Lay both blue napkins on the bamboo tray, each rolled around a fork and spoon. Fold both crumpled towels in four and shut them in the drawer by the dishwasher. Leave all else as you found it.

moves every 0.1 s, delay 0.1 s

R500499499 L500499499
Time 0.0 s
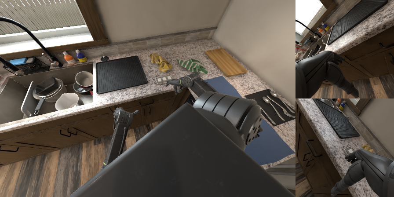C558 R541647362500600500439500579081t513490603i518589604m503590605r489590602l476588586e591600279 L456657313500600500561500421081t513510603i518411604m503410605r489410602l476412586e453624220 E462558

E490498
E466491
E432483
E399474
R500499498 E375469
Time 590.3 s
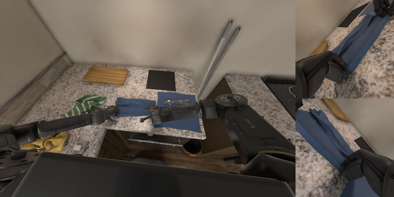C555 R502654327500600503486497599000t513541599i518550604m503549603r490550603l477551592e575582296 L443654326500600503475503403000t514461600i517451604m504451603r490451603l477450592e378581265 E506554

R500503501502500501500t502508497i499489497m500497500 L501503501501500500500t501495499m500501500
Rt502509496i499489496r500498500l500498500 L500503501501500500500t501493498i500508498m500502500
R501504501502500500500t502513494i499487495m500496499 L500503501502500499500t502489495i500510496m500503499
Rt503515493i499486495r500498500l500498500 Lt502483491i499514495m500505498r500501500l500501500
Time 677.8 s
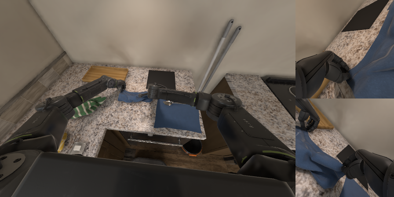C555 R501639361500599515495485599000t514543600i517551606m504546604r490543602l477544592e569583297 L447654383502600504457504410006t512470604i518452605m503452605r490451602l476450592e406586296 E506554

L502484498t501503500i500497500m500497500r500497500l500497500
L502486497500501500500t500503500i500497500m500497500r500497500l500497500
L502489496500502500500t500502500i500498500m500498500r500498500
L502492494499503500500t500505500i500496500m500495500r500496500l500495500
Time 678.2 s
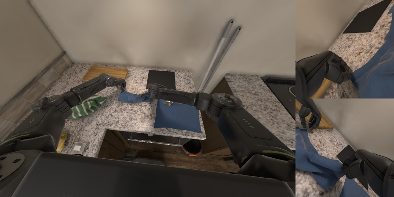C555 R501639361500599515495485599000t514543600i517551606m504546604r490543602l477544592e569583297 L447649383502600504456504410012t513473604i518448605m503448605r490447602l476446592e404585296 E506554

L502493493499503500500t500502500i500498500m500498500r500498500l500498500
L502494492499504501500t500507500i500494500m500494500r500494500l500494500
L501495491499504501500t500502500i500498500m500498500r500498500l501498500
L501497491499505501500t500507500i500493500m500493500r500493500l501493500
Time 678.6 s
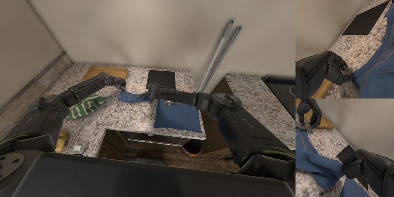C555 R501639361500599514495486599000t514543600i517551606m504546604r490543602l477544592e569583297 L447647381502600503453503412020t513477605i518444605m503444605r489444602l476442592e403583295 E506554

L501498491499505500500t500501500i500498500m500498500r500499500l500499500
L501499492499504500500t500506500i500494500m500494500r500494500l500495500
L501498494499503500500
hold
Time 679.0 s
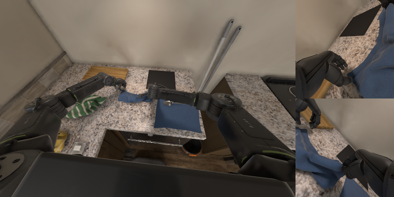C555 R501639361500599515495486599000t514543600i517551606m504546604r490543602l477544592e569583297 L447646379501600502448502414030t512482605i518439605m503439605r489439602l477437592e401583294 E506554

hold
L501499498
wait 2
L501500498t500496500i500502500m500501500r500502500l500501500
L502500497t501491499i500504500m500502500
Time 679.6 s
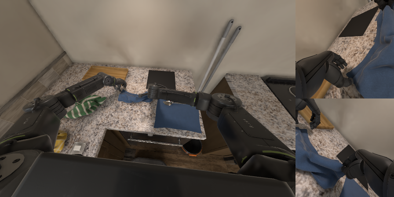C555 R501639361500599515495485599000t514543600i517551606m504546604r490543602l477544592e569583297 L448646378501600501447502415037t512485605i518436605m503436605r489435602l477434592e401583294 E506554

L503502496t500496500i500505500m500505500r500505500l500503500
L503503495t500493499m500502500l500504500
L503504494501500501500t501484496i500509498m500505499r500504500
L503505495t500501500i500501500m500501500
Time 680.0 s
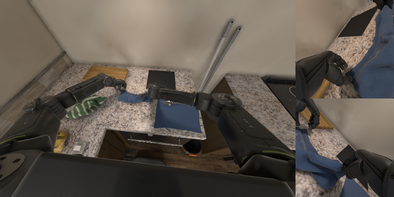C555 R501639361500599515495486599000t514543600i517551606m504546604r490543602l477544592e569583297 L448647377501600501447502415025t513478604i518441605m503439605r489440602l477438592e401583294 E506554

L502505496m500502500
L502506497
L501506498
L501507498
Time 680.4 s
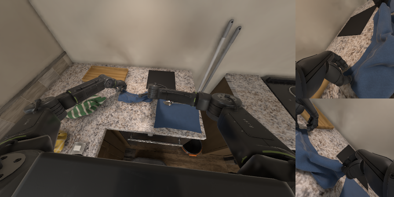C555 R501639361500599515495485599000t514543600i517551606m504546604r490543602l477544592e569583297 L448649376500600502447502415025t513479604i518442605m503441605r489441602l477439592e401584293 E506554

L501507499
L501507499
L501506499
L501505499
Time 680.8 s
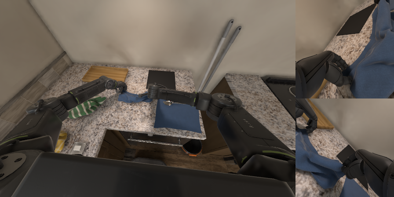C555 R501639361500599515495485599000t514543600i517551606m504546604r490543602l477544592e569583297 L449652376500600502447502415026t513480604i518442605m503442605r489441602l477439592e402585293 E506554

L501503498
L501502498
hold
hold
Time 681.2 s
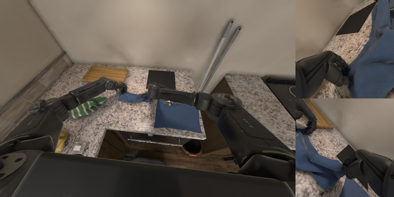C555 R501639361500599515495485599000t514543600i517551606m504546604r490543602l477544592e569583297 L448653376500600502447502415026t513480604i518442605m503442605r489441602l477439592e402586293 E506554

hold
hold
L501501499t500500501
hold
L501502499
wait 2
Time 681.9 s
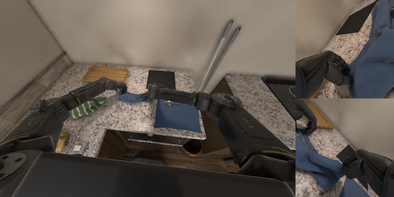C555 R501639361500599515495485599000t514543600i517551606m504546604r490543602l477544592e569583297 L448653377500600502447502415025t513479605i518442605m503442605r489441602l477439592e403586294 E506554

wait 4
Lt500501500
hold
hold
Lt500500499
L500503498
hold
hold
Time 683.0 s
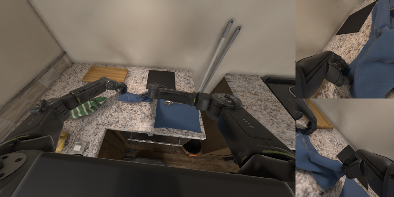C555 R501639361500599515495485599000t514543600i517551606m504546604r490543602l477544592e569583297 L449654377500600502447502415026t512480604i518442605m503442605r489441602l477439592e403586294 E506554

L501502499t501499500i500502499r500503500l500503500
Lt501493499i500505499m500502499r500506500l500507500
Lt501487497i500508498m500503499
Lt502483496i500509498m500505499
L500502499501500499500t502481494i499510497m500506499
